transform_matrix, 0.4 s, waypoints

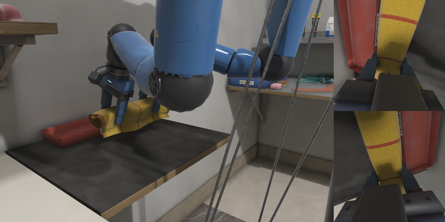R 489 -81 85, 30 0 -95, 95 1 30, 54. L 487 71 85, 30 1 -95, -95 -1 -30, 54. Base. Camera -124 518 293, 64 -72 -26, -75 -66 -2
right matrix: -0.012 0.953 0.303 0.489 1.000 0.012 0.001 -0.081 -0.003 0.303 -0.953 0.085; gripper: 0.054
left matrix: 0.014 -0.954 0.301 0.487 -1.000 -0.012 0.007 0.071 -0.003 -0.301 -0.954 0.085; gripper: 0.054
base: 0.000 0.000 0.000

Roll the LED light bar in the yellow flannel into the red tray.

right matrix: -0.024 0.891 0.453 0.566 1.000 0.022 0.010 -0.063 -0.001 0.453 -0.891 0.094; gripper: 0.044
left matrix: 0.024 -0.889 0.457 0.563 -1.000 -0.020 0.013 0.089 -0.002 -0.457 -0.889 0.094; gripper: 0.044
